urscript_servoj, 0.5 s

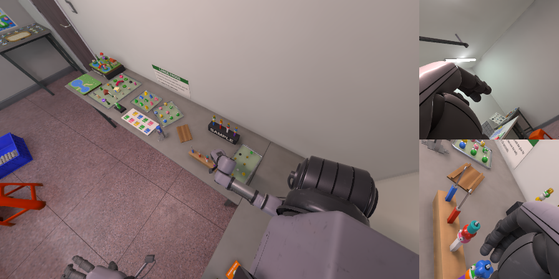R joints -21 3 106 -24 -56 47, 347 -343 151, 1 0 -100, 80 -61 1, 28, tips 15 25 125, 22 68 126, 5 68 125, -11 41 66, -27 37 59. L joints -26 8 136 136 31 -134, 443 257 384, 75 26 -61, -59 -17 -79, 96, tips 15 12 123, 26 -105 124, 5 -106 125, -16 -106 122, -40 -102 103. Torso joints 666. Base. Camera 197 -55 983, 28 -42 -87, -83 -55 0
servoj([-0.3682, 0.0457, 1.8448, -0.4145, -0.9823, 0.8269]) # right
rq_move(182) # right
set_thumb([0.015, 0.025, 0.125]) # right
set_index([0.022, 0.068, 0.126]) # right
set_middle([0.005, 0.068, 0.125]) # right
set_ring([-0.011, 0.041, 0.066]) # right
set_little([-0.027, 0.037, 0.059]) # right
servoj([-0.4482, 0.1449, 2.3762, 2.3719, 0.5497, -2.3372]) # left
rq_move(0) # left
set_thumb([0.015, 0.012, 0.123]) # left
set_index([0.026, -0.105, 0.124]) # left
set_middle([0.005, -0.106, 0.125]) # left
set_ring([-0.016, -0.106, 0.122]) # left
set_little([-0.040, -0.102, 0.103]) # left
set_torso([0.666])
set_base([0.000, 0.000, 0.0000])

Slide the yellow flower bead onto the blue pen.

servoj([-0.4740, 0.0494, 1.8521, -0.5429, -1.0174, 1.1206]) # right
rq_move(177) # right
set_thumb([0.015, 0.024, 0.125]) # right
set_index([0.022, 0.069, 0.126]) # right
set_ring([-0.012, 0.041, 0.066]) # right
servoj([-0.4466, 0.1463, 2.3758, 2.3728, 0.5509, -2.3373]) # left
